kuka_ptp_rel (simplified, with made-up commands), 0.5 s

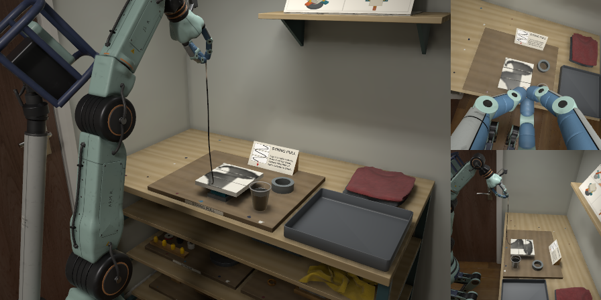R joints 0 -8 36 0 100 105, 425 2 1309, 62 1 -79, -20 -97 -16, 1, tips 0 -8 149, 8 4 149, -6 5 148. Torso joints 14. Base. Camera -489 -724 1489, 75 54 -37, 58 -82 -2

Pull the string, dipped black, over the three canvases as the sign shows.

PTP_REL {A1 0.55, A2 0.34, A3 -0.81, A4 0.59, A5 0.31, A6 -0.36}
GRIP(0.0)
